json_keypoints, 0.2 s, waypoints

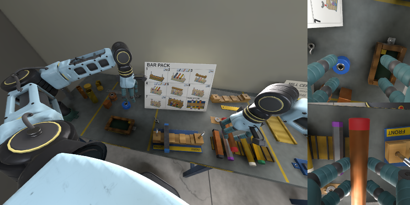R 443 -160 153, 0 -1 -100, -35 94 -1, 16, tips 19 -16 130, 19 17 131, -19 16 130, -19 -17 131. L 402 330 181, 0 0 -100, -90 -43 0, 57, tips 19 37 131, 19 -36 131, -19 -37 131, -19 37 131. Base. Head 29 50. Camera 122 38 578, 56 31 -76, 48 -88 0
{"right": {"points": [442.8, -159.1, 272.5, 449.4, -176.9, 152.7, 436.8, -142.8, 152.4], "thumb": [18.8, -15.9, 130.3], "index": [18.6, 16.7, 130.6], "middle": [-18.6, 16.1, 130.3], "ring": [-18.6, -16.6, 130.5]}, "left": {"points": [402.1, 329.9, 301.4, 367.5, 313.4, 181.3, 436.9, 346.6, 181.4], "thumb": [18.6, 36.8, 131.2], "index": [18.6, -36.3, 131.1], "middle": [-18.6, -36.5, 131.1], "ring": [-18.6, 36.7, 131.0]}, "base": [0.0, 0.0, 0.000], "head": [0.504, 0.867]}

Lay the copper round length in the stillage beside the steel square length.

{"right": {"points": [418.1, -93.5, 272.5, 421.4, -104.2, 152.6, 414.6, -83.3, 152.5], "thumb": [18.7, 15.7, 111.2], "index": [18.6, -27.2, 97.7], "middle": [-18.6, -26.6, 98.3], "ring": [-18.6, 26.9, 97.6]}, "left": {"points": [401.9, 329.3, 301.3, 367.3, 313.1, 181.2, 437.4, 345.6, 181.5], "thumb": [18.6, 36.5, 130.3], "index": [18.6, -37.3, 131.1], "middle": [-18.6, -37.5, 131.1], "ring": [-18.6, 37.4, 131.0]}, "base": [0.1, 0.2, 0.000]}
